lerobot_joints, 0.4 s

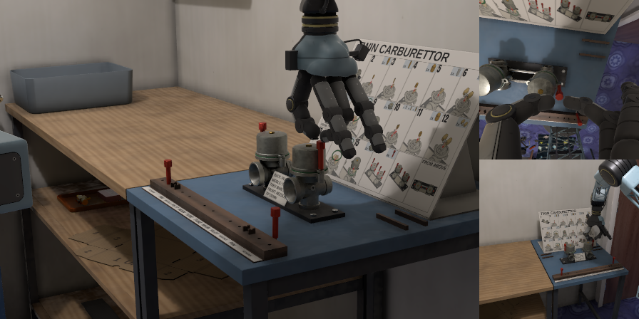R joints -37 50 -54 100 48 56 60, 737 3 940, 0 0 -100, -12 -99 0, 13, tips 0 -19 158, 30 115 165, 0 17 160, -30 115 165. Torso joints 510. Base. Camera -172 -953 1232, 59 77 -24, 79 -62 -3
{"j1.pos": -37.0, "j2.pos": 50.0, "j3.pos": -53.8, "j4.pos": 100.5, "j5.pos": 48.3, "j6.pos": 56.1, "j7.pos": 60.5, "grip.pos": 9, "thumb_x.pos": 0.0, "thumb_y.pos": -19.4, "thumb_z.pos": 158.3, "index_x.pos": 30.3, "index_y.pos": 114.6, "index_z.pos": 165.1, "middle_x.pos": 0.0, "middle_y.pos": 17.0, "middle_z.pos": 160.3, "ring_x.pos": -30.3, "ring_y.pos": 115.0, "ring_z.pos": 165.3, "t1.pos": 510.5, "forward.pos": 0.0, "left.pos": 0.0, "turn_left.pos": 0.0}

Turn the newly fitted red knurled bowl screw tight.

{"j1.pos": -31.6, "j2.pos": 45.1, "j3.pos": -44.4, "j4.pos": 100.5, "j5.pos": 39.5, "j6.pos": 51.4, "j7.pos": 21.2, "grip.pos": 9, "thumb_x.pos": 0.0, "thumb_y.pos": -19.0, "thumb_z.pos": 157.6, "index_x.pos": 30.3, "index_y.pos": 124.4, "index_z.pos": 157.1, "middle_x.pos": 0.0, "middle_y.pos": 17.3, "middle_z.pos": 160.2, "ring_x.pos": -30.3, "ring_y.pos": 124.4, "ring_z.pos": 157.0, "t1.pos": 509.6, "forward.pos": -0.1, "left.pos": 0.0, "turn_left.pos": 0.0}
